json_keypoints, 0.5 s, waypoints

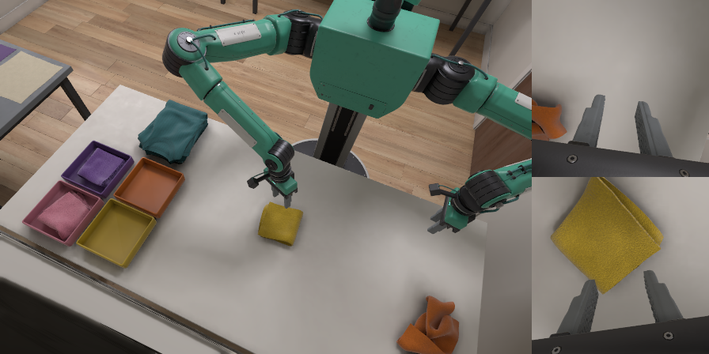R 516 -87 106, 10 17 -98, -46 -86 -20, 50. L 445 363 193, 9 -10 -99, -99 8 -9, 34. Base. Camera 977 18 1049, -47 -17 -86, -40 91 4
{"right": {"points": [503.6, -107.9, 223.9, 532.3, -56.8, 113.5, 499.9, -117.4, 99.3]}, "left": {"points": [434.7, 374.7, 311.8, 418.4, 365.2, 190.3, 471.5, 360.8, 195.4]}, "base": [0.0, 0.0, 0.000]}

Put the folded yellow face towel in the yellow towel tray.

{"right": {"points": [559.2, -13.4, 220.5, 559.4, 16.4, 98.6, 558.5, -56.7, 102.7]}, "left": {"points": [434.8, 374.7, 311.7, 418.5, 365.2, 190.2, 471.7, 360.8, 195.2]}, "base": [-0.1, 0.1, 0.000]}
